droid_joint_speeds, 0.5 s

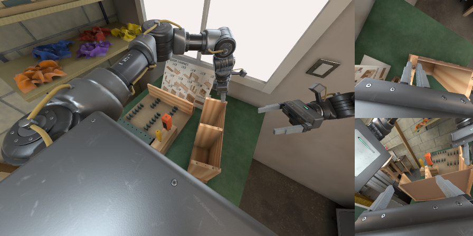R joints 86 31 -86 75 -71 64 39, 502 -105 396, -54 77 -34, 84 47 -27, 110. L joints 93 17 -97 74 -68 9 76, 629 86 289, 9 -29 -95, -96 -29 0, 13. Torso joints 876. Base. Head 34 55. Camera 110 40 761, 47 32 -82, 56 -83 0

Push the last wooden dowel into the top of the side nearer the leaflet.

[0.00, 0.00, 0.00, 0.00, 0.00, 0.00, 0.00, 0.00, 0.03, 0.00, 0.02, 0.01, -0.03, 0.02, 0.01, 0.88, 0.000, 0.000, 0.000, 0.000, 0.00, 0.00]
